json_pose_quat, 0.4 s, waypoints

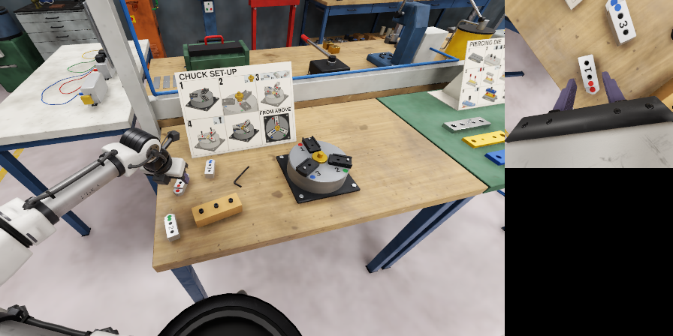R 753 101 52, 35 -14 -93, -37 -93 0, 48. Base. Head -14 46. Camera 248 -19 577, 68 -17 -72, -24 -97 0
{"arm": {"position": [0.753, 0.101, 0.052], "rotation": [0.034, 0.964, -0.184, 0.190], "gripper": 0.048}, "base": [0.000, 0.000, 0.000], "head": [-0.243, 0.802]}

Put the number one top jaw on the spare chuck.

{"arm": {"position": [0.765, 0.095, 0.023], "rotation": [0.030, 0.964, -0.185, 0.190]}}
